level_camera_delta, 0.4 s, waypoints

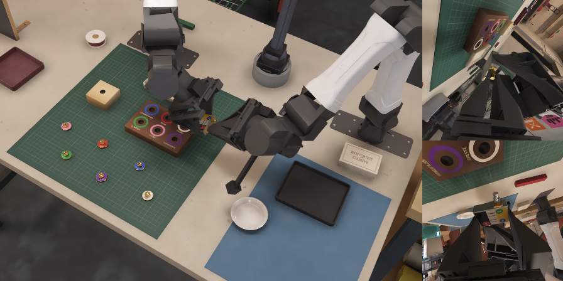R 20 872 695, 64 73 -23, 47 -14 87, 49. L 45 863 664, -68 34 65, -52 -85 -10, 8. Camera 963, 4 80 59, 100 -5 0

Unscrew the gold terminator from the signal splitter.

R499500500500500501495 L500500500502499499495
